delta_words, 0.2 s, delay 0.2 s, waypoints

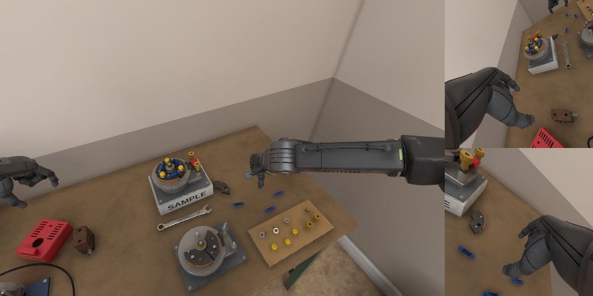R 105 501 406, 1 100 -1, -21 1 98, 39, tips 12 4 105, 12 75 105, 5 37 62, -8 34 55, -18 33 50. L -397 375 260, 1 100 -1, -52 0 -85, 34, tips 12 -7 105, 13 -71 105, 5 -36 62, -9 -34 55, -18 -32 50. Base. Camera 607, 0 68 73, 100 0 0

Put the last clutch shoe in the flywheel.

R left 90 down 40 away 30 tipaway 1 ccw 2 open 1t500500500i500500500m500500499r500500499l500500499 L left 46 up 14 away 10 ccw 15 tipleft 1 open 1t500500500i500500500m500500500r500500500l501500499 B500500500
